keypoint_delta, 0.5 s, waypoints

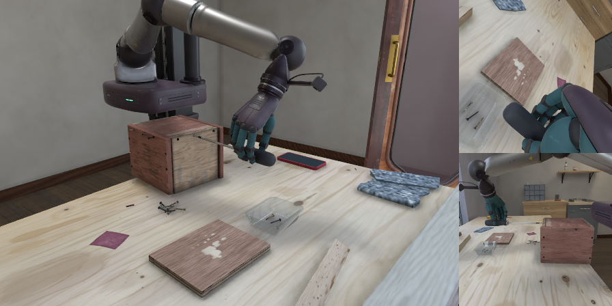R 60 267 770, -2 98 19, -68 12 -73, 23, tips 14 27 124, 20 64 126, 3 65 125, -13 61 121, -28 61 109. Camera 422, 0 32 95, 100 0 0

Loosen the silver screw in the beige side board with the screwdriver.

R463516466559457554584476580t500535486i499478491m501489495r500498499l500501500
